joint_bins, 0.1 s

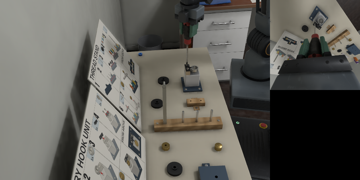R joints -35 3 88 0 89 -27, 378 222 251, 0 1 -100, -88 47 1, 32. Torso joints 380. Base. Camera 289 1244 807, 24 -74 -63, -97 -24 -8

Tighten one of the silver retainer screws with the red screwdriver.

128 128 128 128 127 168 59 128 128 128 128
